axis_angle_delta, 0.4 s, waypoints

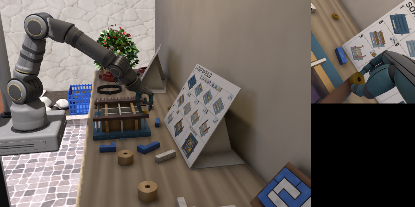R 523 -82 106, 0 0 -100, 97 25 0, 13, tips 14 22 104, 13 57 105, 5 38 53. Base. Camera 367 -1142 490, 17 93 -32, 98 -18 0

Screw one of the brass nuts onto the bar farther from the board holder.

position: 0.0 0.0 -0.2; rotation: 0.00 0.00 -1.00 27.3; gripper: 0.0; thumb: 0.2 1.6 -0.5; index: 0.2 -1.3 -0.4; middle: 0.0 0.0 0.0
base: 0.0 -0.1 0.0
